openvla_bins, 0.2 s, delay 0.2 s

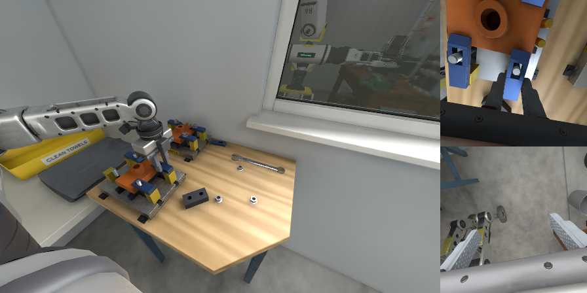R 477 235 107, 0 79 62, 87 31 -39, 110. L -196 62 499, 0 79 61, 42 -56 71, 26. Base. Camera 457, 0 -79 -61

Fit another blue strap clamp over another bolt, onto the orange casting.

128 128 128 128 128 128 255 128 128 128 128 128 128 0 128 128 128
